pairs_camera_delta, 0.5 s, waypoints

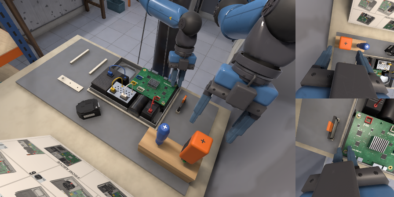R 118 -65 645, -10 81 58, -100 -7 -6, 17. L 140 58 338, -29 79 54, -85 -47 23, 72. Camera 564, 9 -56 -82

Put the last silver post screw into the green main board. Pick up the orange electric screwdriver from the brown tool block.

R: position x=-15 y=-18 z=-24 rotation rx=+0.1 ry=+0.1 rz=-0.1 grip=-4 | L: position x=-9 y=+27 z=+18
